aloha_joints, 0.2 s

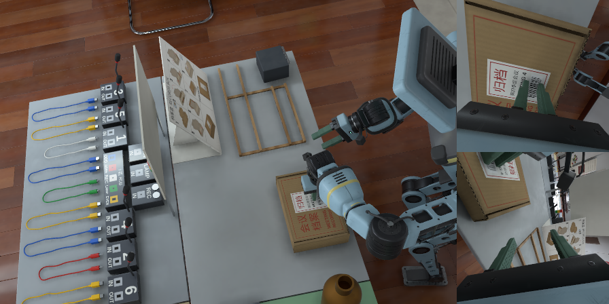R joints 62 0 -40 129 -8 -97 -64, 525 -21 934, 85 22 -48, 47 12 88, 70. L joints 134 33 -106 98 98 -80 -13, 531 154 856, 0 0 -100, -97 -26 0, 18. Torso joints 332. Base. Camera 609 991 2407, 13 -54 -83, -99 -9 -10
[2.331, 0.578, -1.842, 1.706, 1.719, -1.390, -0.221, 0.16, 1.086, -0.001, -0.695, 2.249, -0.146, -1.693, -1.117, 0.64, 0.332, 0.000, 0.000, 0.000]

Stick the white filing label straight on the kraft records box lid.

[2.357, 0.586, -1.816, 1.709, 1.751, -1.431, -0.218, 0.24, 1.087, -0.001, -0.696, 2.252, -0.147, -1.696, -1.118, 0.64, 0.331, 0.000, 0.000, 0.000]
